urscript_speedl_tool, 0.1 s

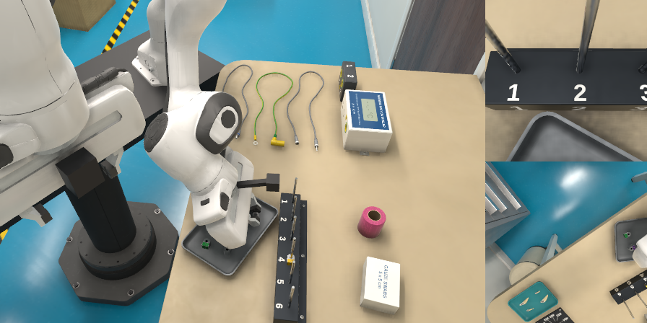R -193 380 293, 0 100 0, 67 0 74, 80. L 26 703 477, 61 79 -6, -10 0 -99, 17. Camera 725, 0 75 66, 100 0 0

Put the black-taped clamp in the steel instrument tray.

speedl(in_tool([0.000, 0.000, 0.000, 0.00, 0.00, 0.00]), a=5) # right
rq_move(0) # right
speedl(in_tool([0.000, 0.000, 0.000, 0.00, 0.00, 0.00]), a=5) # left
rq_move(154) # left
